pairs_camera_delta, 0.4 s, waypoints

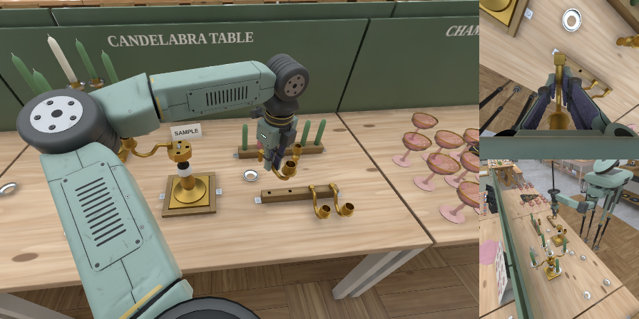R 86 10 599, -1 69 73, 77 -45 44, 10. Base. Camera 1353, 0 -71 -70

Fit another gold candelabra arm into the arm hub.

position x=-92 y=-67 z=-34 rotation rx=-0.9 ry=-19.6 rz=-19.6 grip=-10 | base forward=+0 left=+0 turn_left=+0.0
